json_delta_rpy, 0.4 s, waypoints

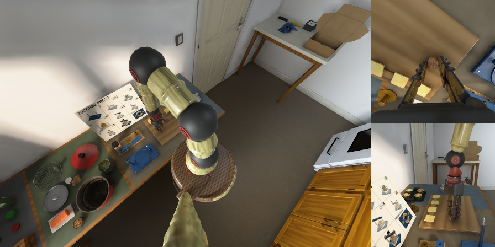R 450 -35 45, 0 0 -100, -43 90 0, 33. Base. Camera 19 144 986, 28 -33 -90, -75 -66 0

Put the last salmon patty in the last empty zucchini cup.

{"arm": {"position": {"x": 20.6, "y": -25.7, "z": 36.8}, "rotation": {"roll": -0.2, "pitch": -0.2, "yaw": -0.4}, "grip": 0.24}}
